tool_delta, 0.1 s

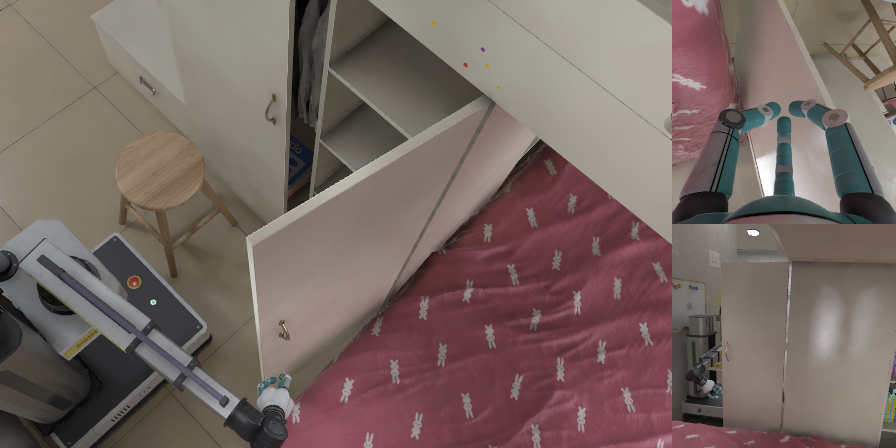R 0 1774 301, 8 74 66, -46 -56 69, 11, tips 0 -13 147, 13 7 147, -10 6 147. Camera 2356, 8 91 40, 100 -9 0

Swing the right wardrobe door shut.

R456521504486492502490t500505500i495497500m505497499
